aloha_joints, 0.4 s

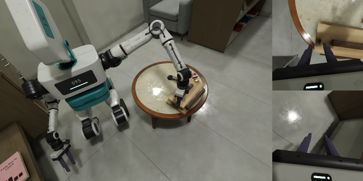R joints -35 6 12 119 18 -51 110, 333 -323 322, 57 0 -82, 71 -49 50, 50. L joints -16 113 -16 97 112 -57 37, 353 546 526, 0 0 -100, -60 80 0, 44. Torso joints 14. Base. Camera 785 149 1364, -62 16 -77, 41 90 -14
[-0.271, 1.967, -0.284, 1.694, 1.948, -0.995, 0.651, 0.34, -0.608, 0.112, 0.213, 2.084, 0.307, -0.897, 1.921, 0.39, 0.014, 0.000, 0.000, 0.000]

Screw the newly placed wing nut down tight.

[-0.400, 1.986, -0.129, 1.744, 1.917, -0.989, 0.772, 0.34, -0.608, 0.112, 0.214, 2.084, 0.308, -0.896, 1.920, 0.39, 0.014, 0.000, 0.000, 0.000]
